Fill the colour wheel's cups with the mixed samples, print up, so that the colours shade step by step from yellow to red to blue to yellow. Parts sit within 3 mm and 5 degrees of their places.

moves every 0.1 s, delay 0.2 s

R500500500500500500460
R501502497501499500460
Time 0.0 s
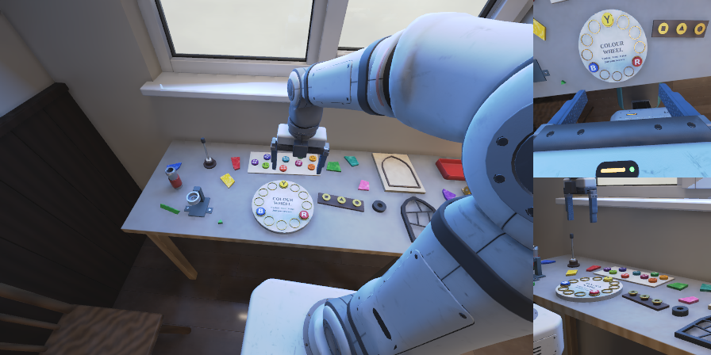C549 R520604352500600501599501486110e540510268

R503505494501497500460
R508509501502494500460
R515515516504491500460
R519520530505489500460
R521523539505487500468
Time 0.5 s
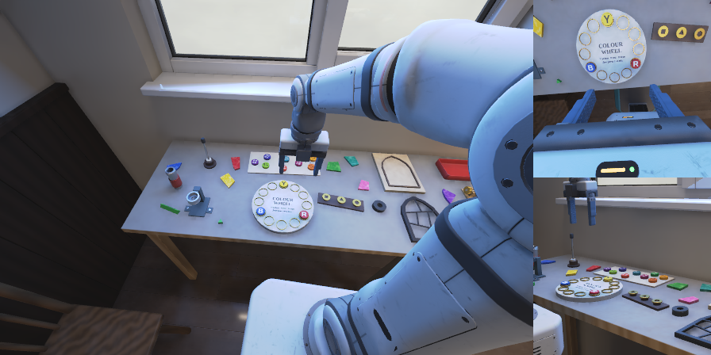C549 R523608354499600505600501495073e541510269

R521525545506485500500
R522527549506484501500
R522527550505484501500
R522528551505484501500
R520529551505484501500
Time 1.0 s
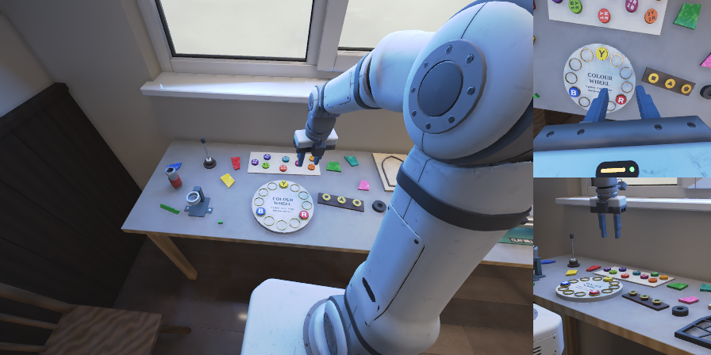C549 R535621378496599513598501522041e541514292

R519529550504484501500
R519531550504484501500
R518533549503484501500
R515534546502484501500
R513534542502485501500
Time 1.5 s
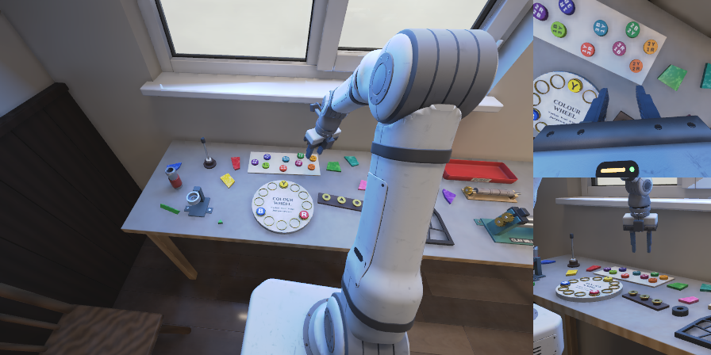C549 R545638405489598517587501550041e546528319

R510531535502488501500
R507527528501490501500
R503521519501492500500
R501515512501495500500
R501508506501497500500
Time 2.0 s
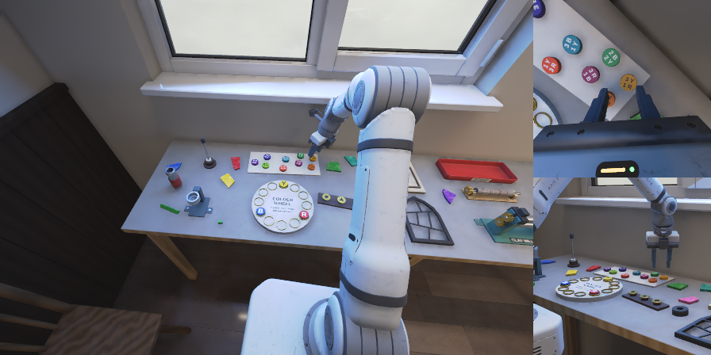C549 R550654422484598515573501568041e551544336

hold
hold
hold
hold
R500506501
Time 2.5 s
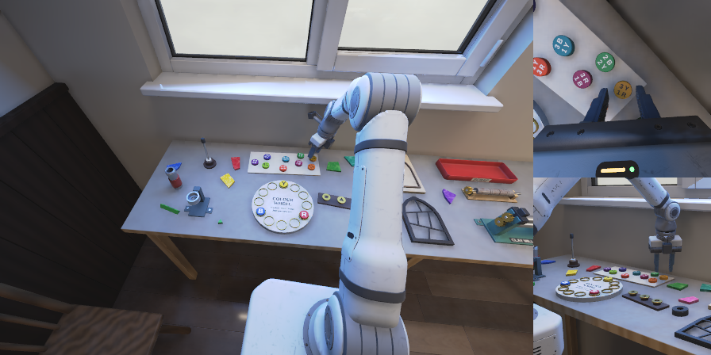C549 R550656424484597516572500570041e551546338

R500511501
R500512500
R500509499
R500505500
R500503500
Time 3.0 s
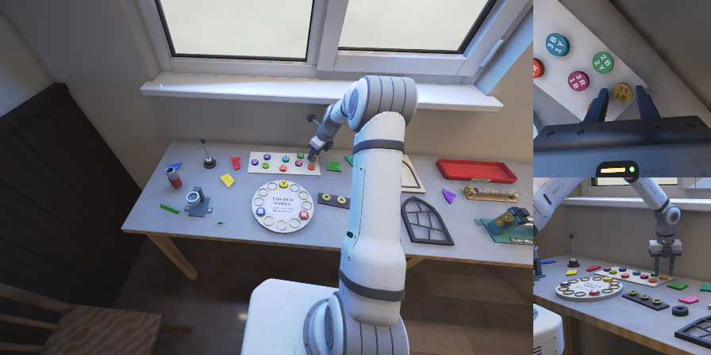C549 R550660424484597516572500570041e552549340

R500502500
hold
hold
R500499500500500500486
hold
hold
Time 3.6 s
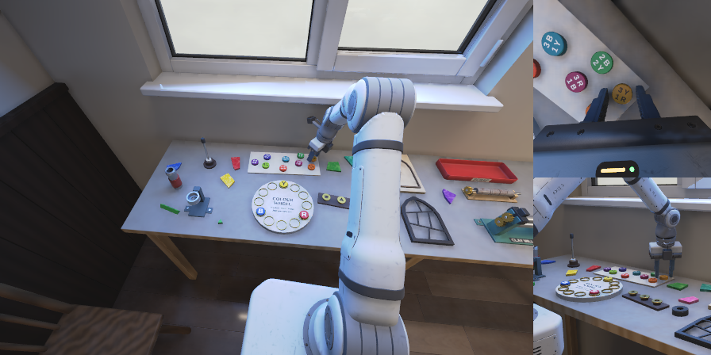C549 R550661424484597516572500570041e552549340

hold
hold
hold
R500494500
R499487499
R496479493500503500500
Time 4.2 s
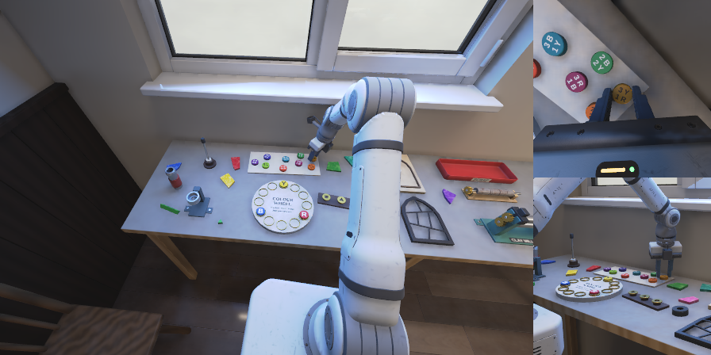C549 R550661424484597516572500570031e552549340

R492476485500506500500
R485476472500508500500
R477479461500509500500
R472484451500511500500
R470490446499512500500
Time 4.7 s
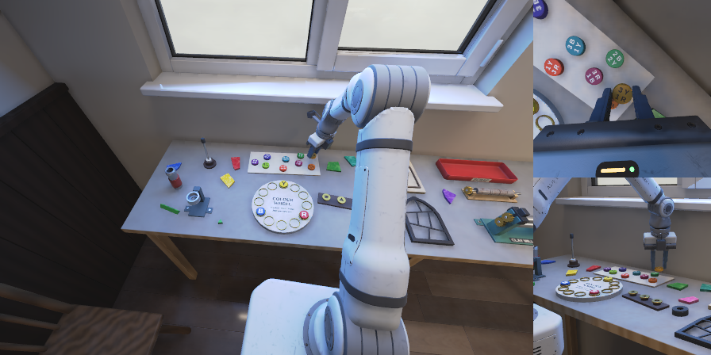C549 R547651417485597517577500564031e549540332

R470497447499512500500
R473503452499511500500
R478510461499509500500
R483514471500507500500
R490515483500505500500
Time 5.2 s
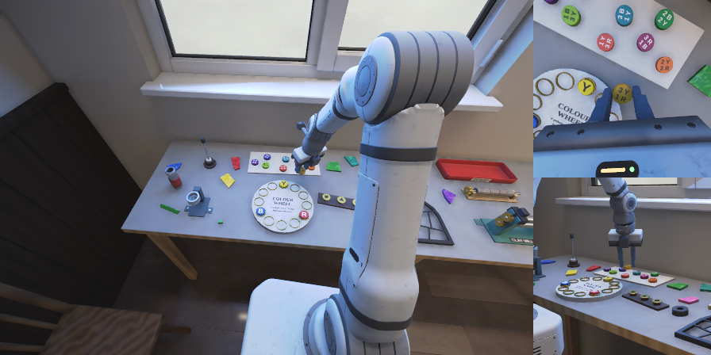C549 R532647390489597520589500546031e540524314

R496512492500503500500
R499507497
hold
R500500500
hold
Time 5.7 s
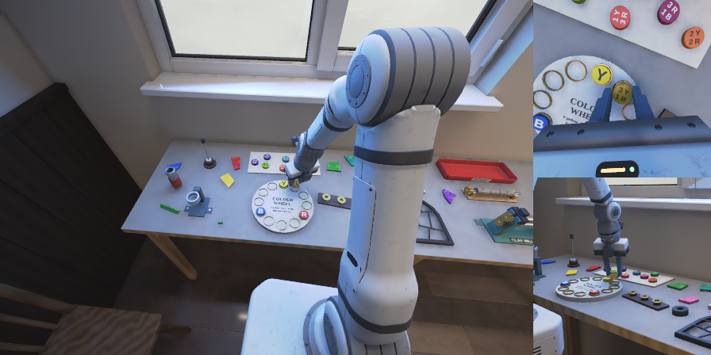C549 R527654381491597521592500539031e537524312

hold
hold
hold
R500506499
R501512499
R501511499
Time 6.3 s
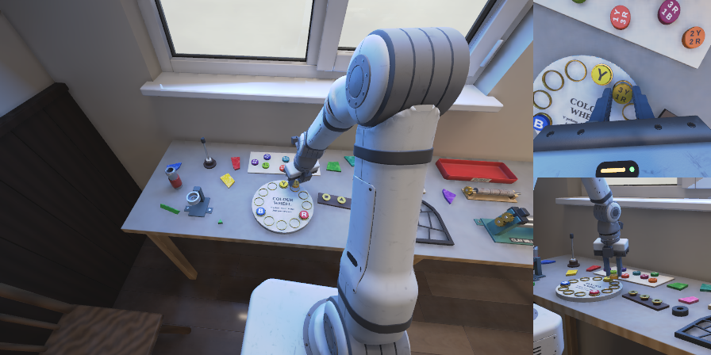C549 R527654381491597521592500539031e537524312

R500507500
R500504500
R500503500
hold
hold
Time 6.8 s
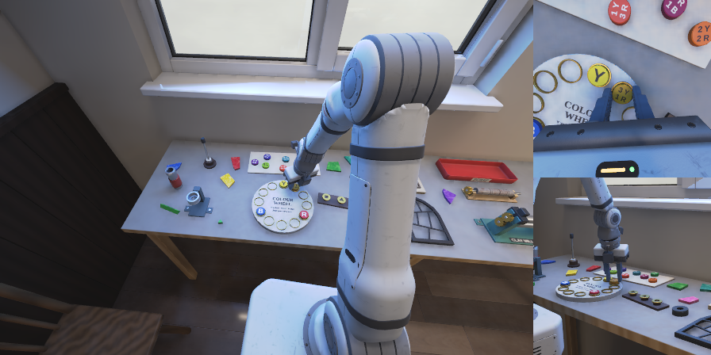C549 R527659381491597521592500539031e537526316

hold
R500500500500500500510
hold
hold
hold
hold
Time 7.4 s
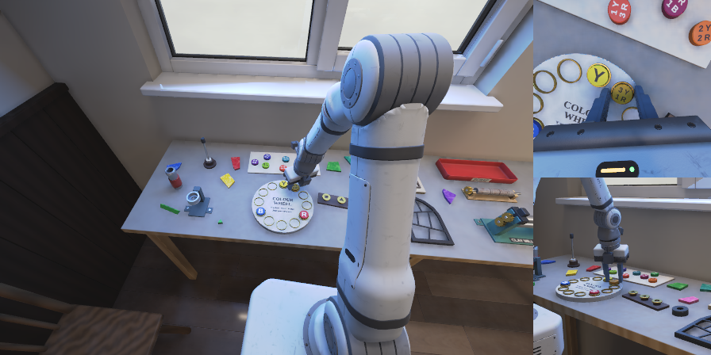C549 R527659381491597521592500539041e537526316

hold
R500493500
R501487501
R505481506499500500500
R511479515497499499500
R520484529494498498500
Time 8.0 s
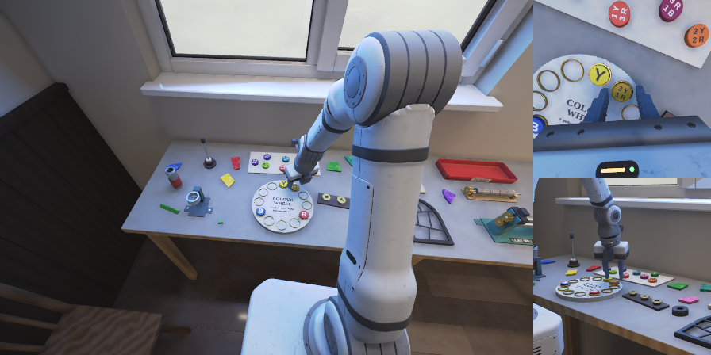C549 R527655382491597521592500539041e537525314

R528492540492498496500
R532501545490498495500
R531508543490497495500
R526515536492497496500
R519518527495498497500
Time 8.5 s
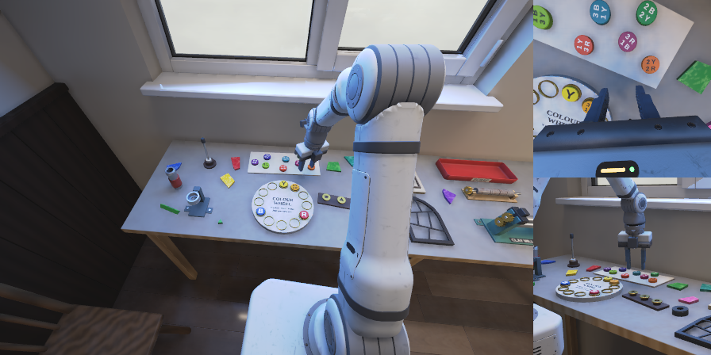C549 R540650400496600507591501542041e542531323

R511517515
R505514507
R501507502500500500500
hold
hold
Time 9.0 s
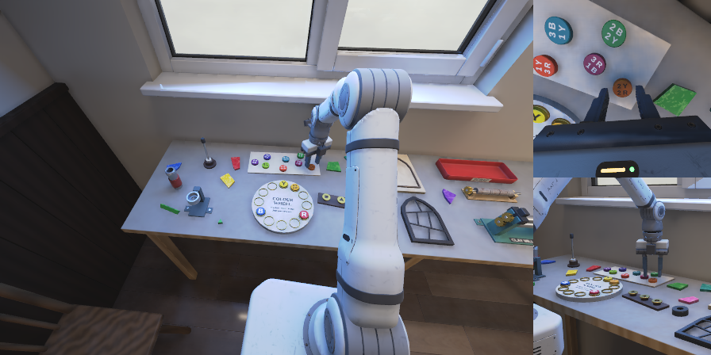C549 R547659410500600500590501544041e545544336

R500500499
R500501500
R500504500
R500508500
R500508500
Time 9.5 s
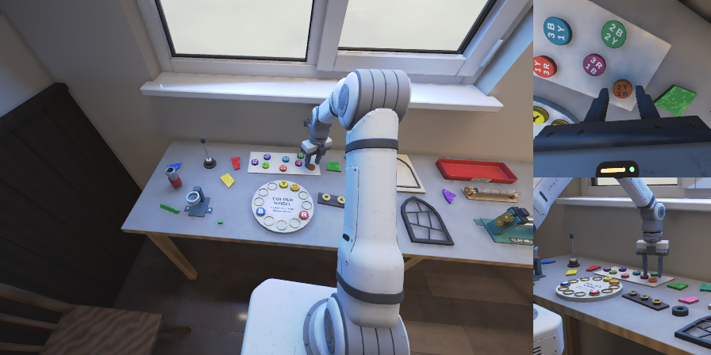C549 R547660410500600500590501544041e545545337

R500505500
hold
hold
R500499500500500500487
hold
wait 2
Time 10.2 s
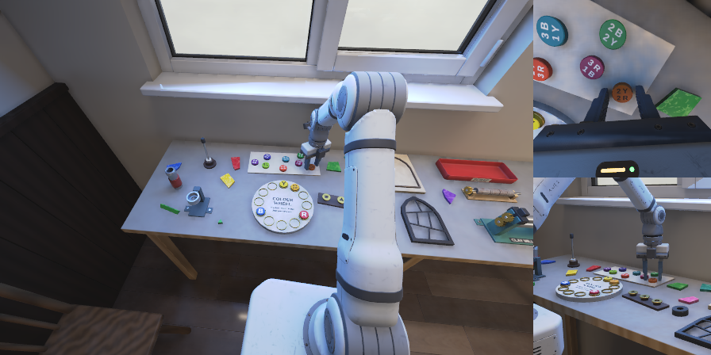C549 R547662410500600499590501544041e545546338

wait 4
R500500500500500500496
hold
hold
R500494500
R499486498
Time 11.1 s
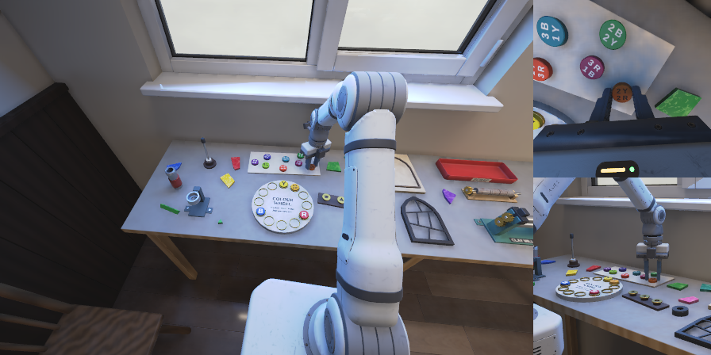C549 R547662410500600499590501544031e545546338

R497478491500504500500
R494474481500509500500
R488475465500514500500
R483479450500517500500
R480488441500518500500
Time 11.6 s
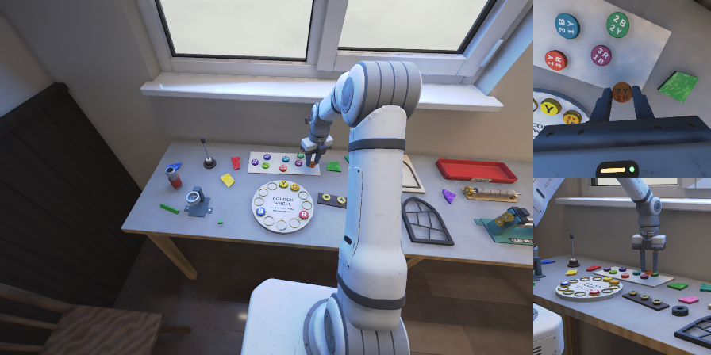C549 R544651402499600500594501533031e544536329

R480498441499518500500
R484508450499516500500
R487514462499513500500
R492516477499509500500
R496515489500506500500
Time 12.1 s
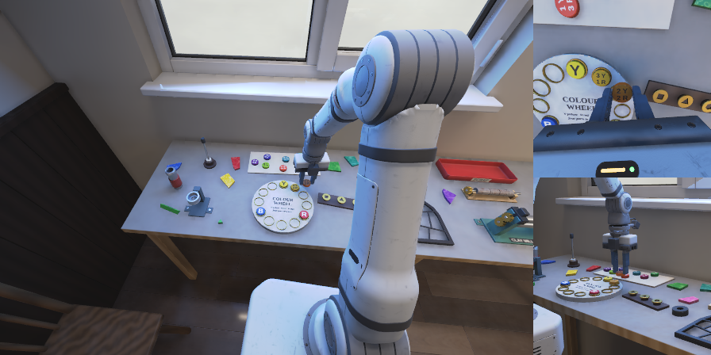C549 R535652375500600500600500503031e539524313

R499509496
R500503499
hold
hold
hold
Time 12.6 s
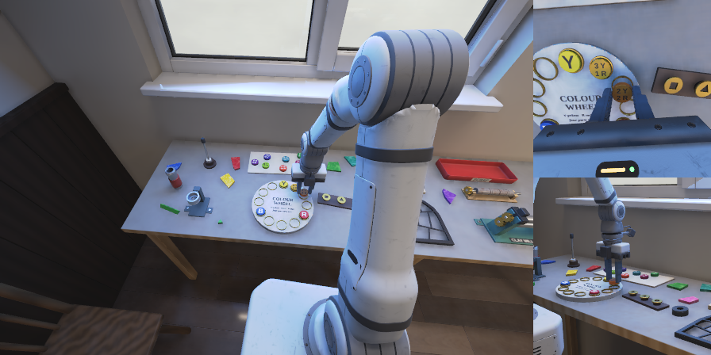C549 R534656372500600500600500497031e539525314

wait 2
R500504500
R500507500
R500508500
R500506500
R500504500
R500503500
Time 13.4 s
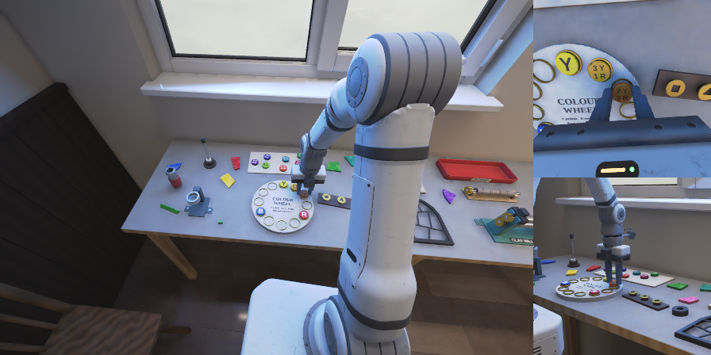C549 R534658372500600500600500498031e539526316

hold
hold
hold
R500500500500500500510
hold
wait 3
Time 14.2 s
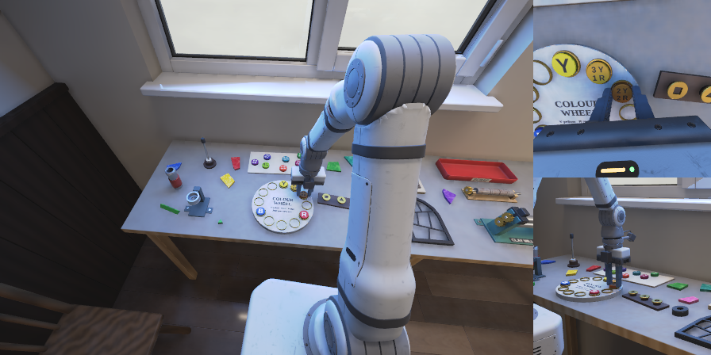C549 R534660372500600500600500498031e539527317

hold
hold
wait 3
R500493500
R500486501500498500500
R497479508500489500500
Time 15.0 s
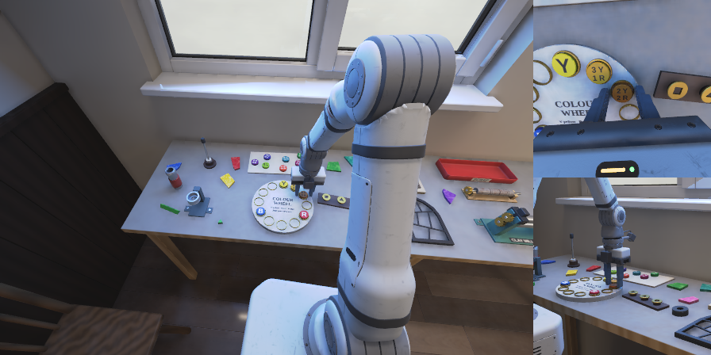C549 R534659372500600500600500498041e539526316

R492477519500478500500
R484482536499467500500
R478490550499459500500
R475500556500455501500
R475508554500456501500
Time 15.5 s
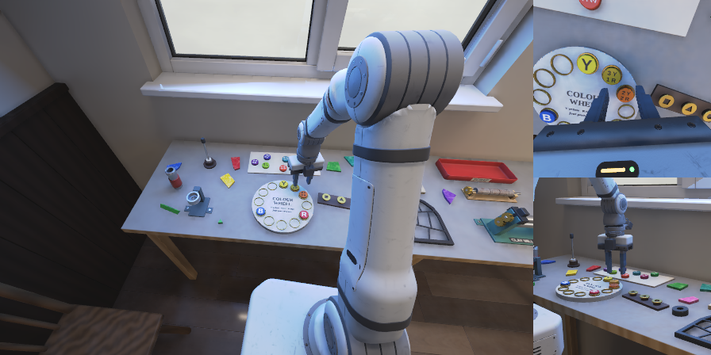C549 R531650381500600500596500528041e537526316

R479516545500462500500
R485521534501469500500
R491519520501477501500
R496515509501485501500
R499509503500493500500
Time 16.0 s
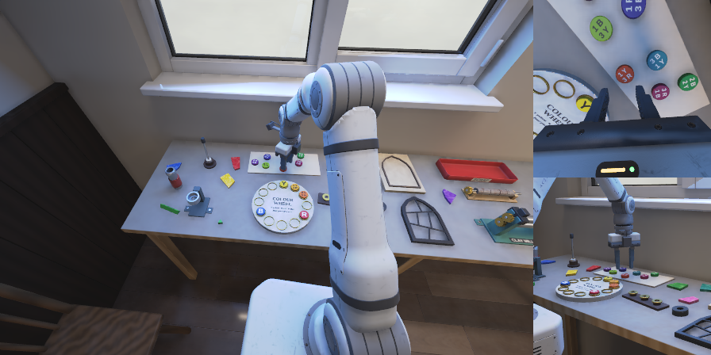C549 R519656407500600499548501588041e530543334

hold
hold
hold
hold
R498501499
R495502499
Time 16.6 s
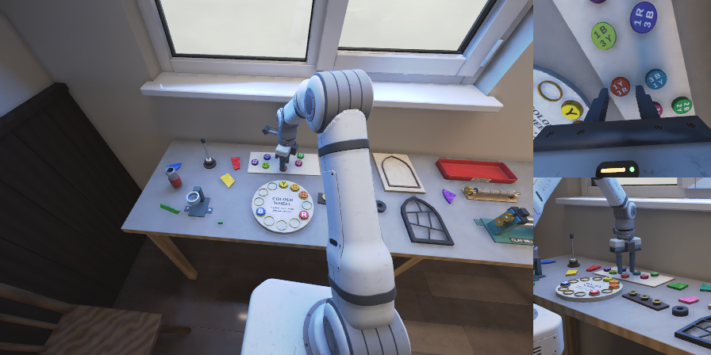C549 R518659408500600499540501592041e530544336

R496505499
R499506500
R500505500
R500503500
R500502500
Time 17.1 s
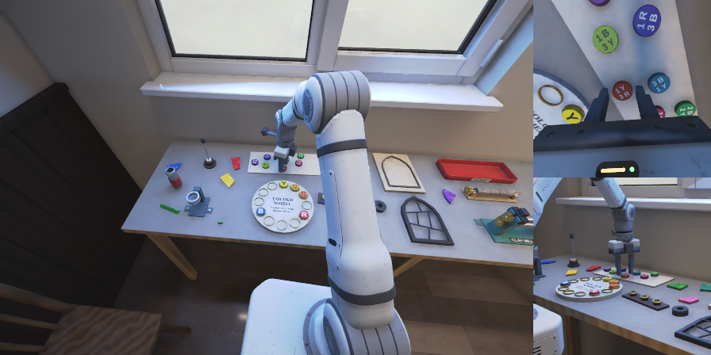C549 R517661408500600499540501592041e529546337

hold
hold
R500499500501500500487
hold
R500500499500500500500
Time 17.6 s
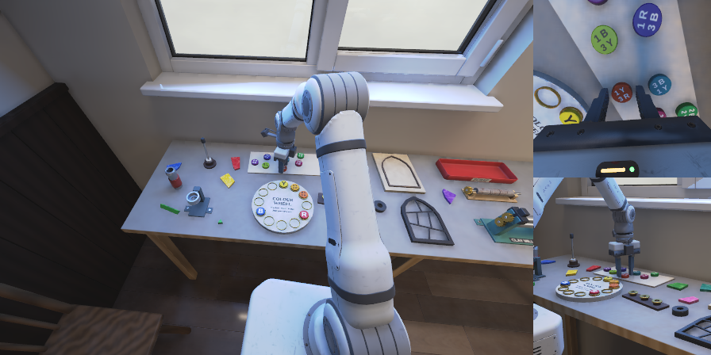C549 R517662408500600499540501592041e529546337

hold
hold
R500500500500500500496
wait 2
R500494500
R500487499500501500500
R502481494500509500500
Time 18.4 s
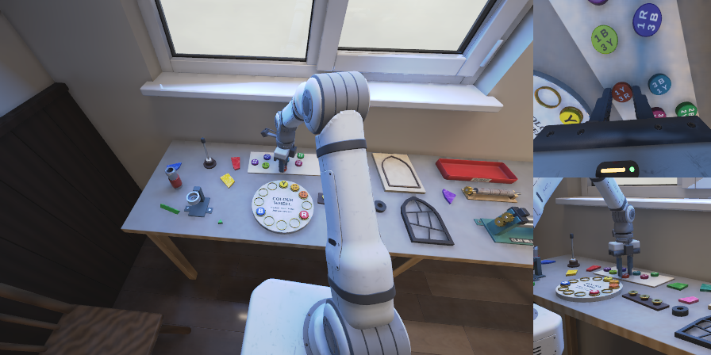C549 R517661408500600500540500592031e529545336

R505479488500519500500
R510478477500529500500
R514481465500536500500
R517485456500541500500
R519489452499544500500
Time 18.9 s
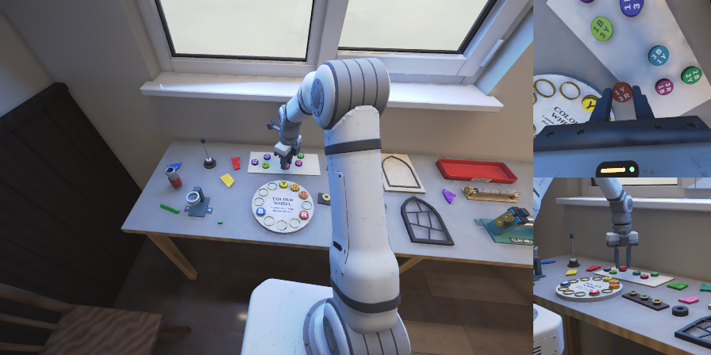C549 R521651398500600500573500568031e532535327

R520494450499546500500
R521498450499545499500
R519503453499543499500
R517507458500539499500
R514511466500533500500
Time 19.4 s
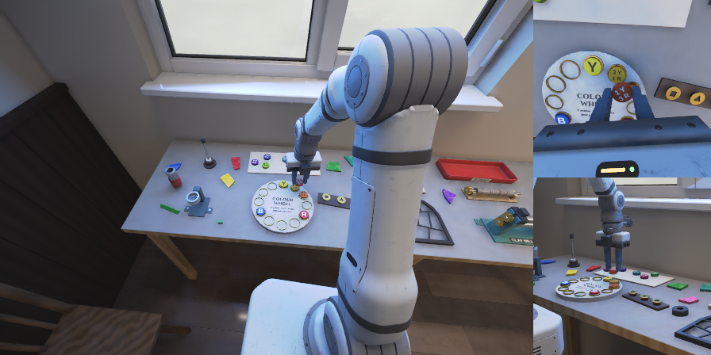C549 R531649372499600500600501492031e538522310

R510514474500527500500
R506514485499519500500
R502511494499512500500
R501506498500506500500
hold
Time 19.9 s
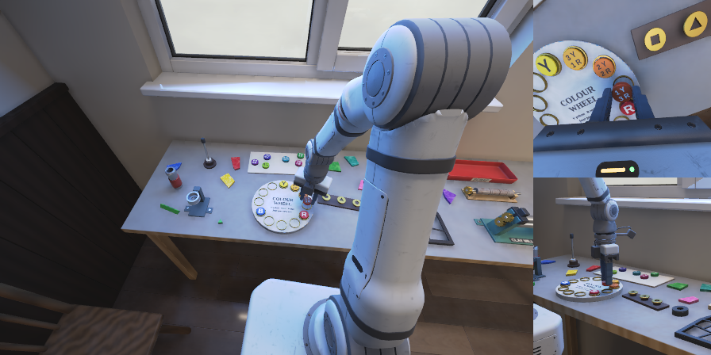C549 R536655361499600500586501450031e540521307

hold
hold
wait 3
R500504500
R500508500
R500508500
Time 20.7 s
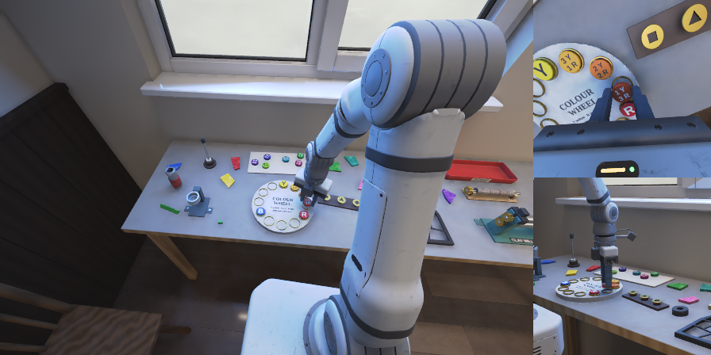C549 R536656360499600500586501448031e540521308

R500506500
R500504500
R500503500
hold
hold
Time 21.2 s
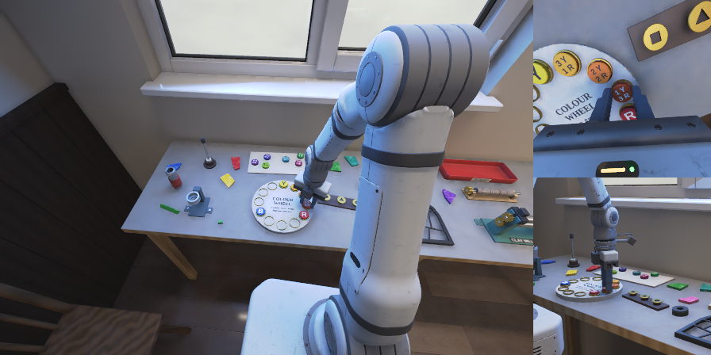C549 R536660361499600500586501448031e540523311

hold
R500500500500500500510
hold
hold
hold
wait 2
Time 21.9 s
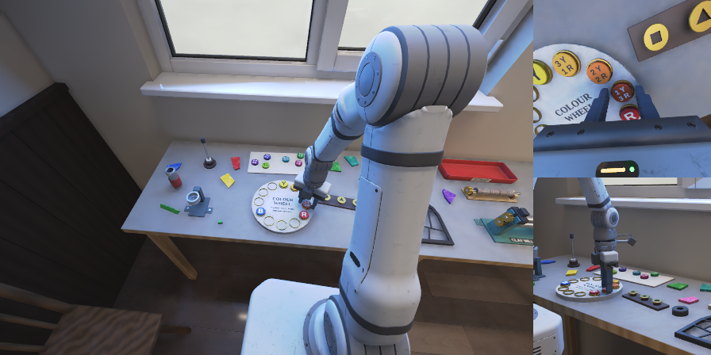C549 R536660361499600500586501448041e540523311

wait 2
R500493499
R500487501
R500482507
R500480516
R499482529500499500500
R498486541500498500500
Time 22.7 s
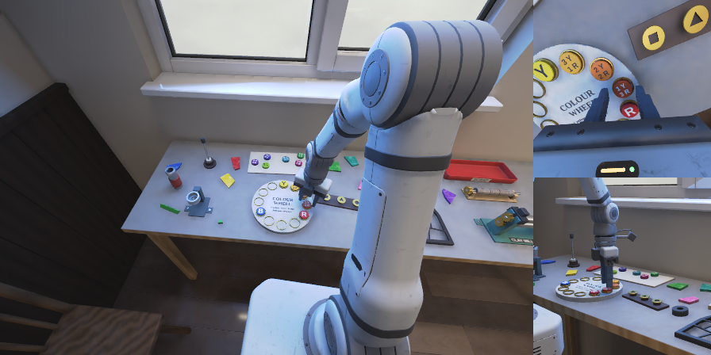C549 R536655362499600500586501448041e540521308

R498492551
R498497556500498500500
R498502557
R498506556500498500500
R498510553
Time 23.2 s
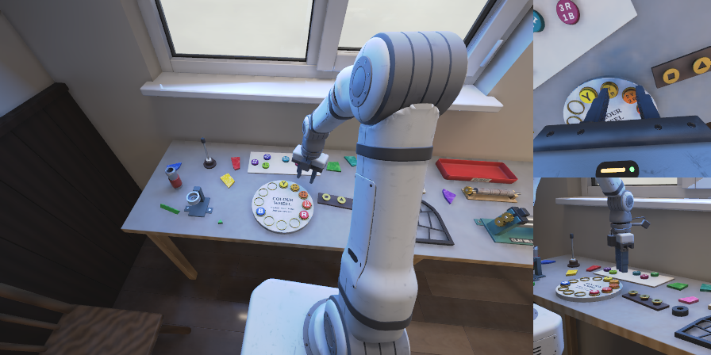C549 R535649387499600500587501451041e539529321

R498513548501498500500
R499515538
R499517527501499500500
R499515516
R500512507
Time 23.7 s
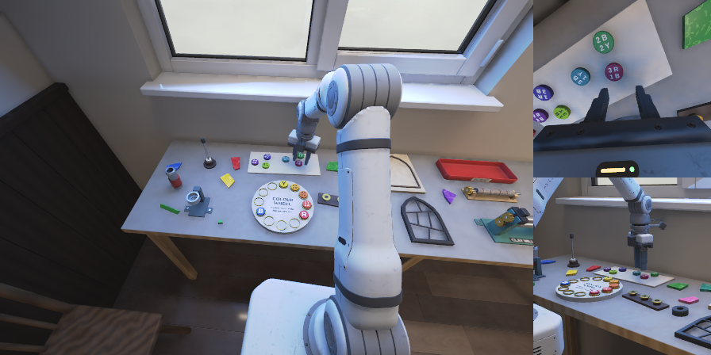C549 R534655412499600500589500454041e539545337

R500506502
hold
hold
hold
hold
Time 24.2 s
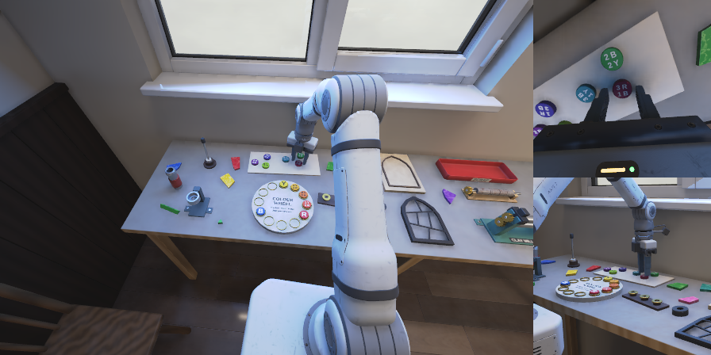C549 R534659416499600500589501454041e539548340

R500504500
R501507501
R501507501
R500504500
hold
hold
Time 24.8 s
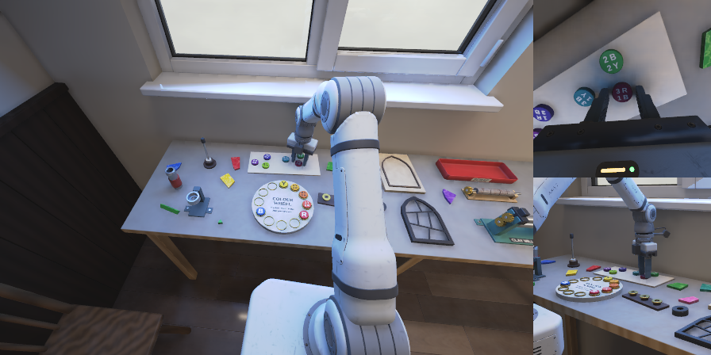C549 R534662416499600500589501454041e539549341

R500500500500500500487
hold
hold
hold
hold
hold
